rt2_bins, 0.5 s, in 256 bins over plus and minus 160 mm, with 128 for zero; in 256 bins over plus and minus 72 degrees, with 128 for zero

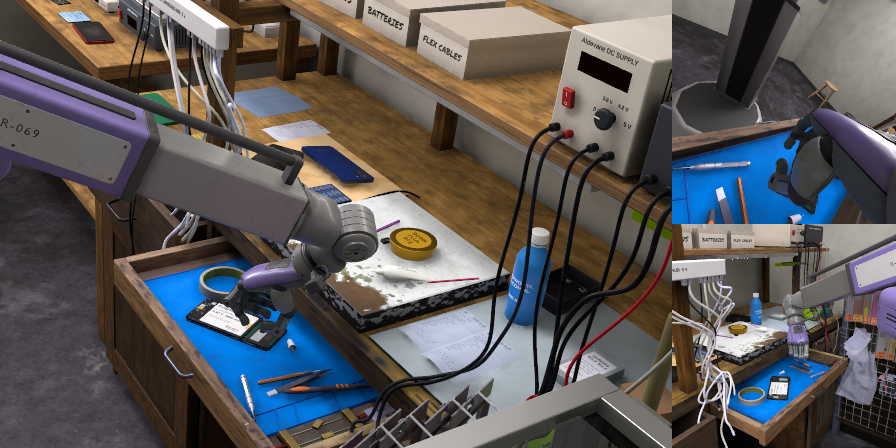R 478 270 77, -9 -9 -99, -99 12 8, 3, tips 18 32 104, 18 64 105, 7 36 87, -9 31 78, -19 32 71. Camera 773 -900 934, -14 87 -48, 97 21 10

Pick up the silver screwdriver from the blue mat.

0 127 110 117 116 123 169 245 128 128 128 128 128 128 128 128 128 128 128 128 128 128 128
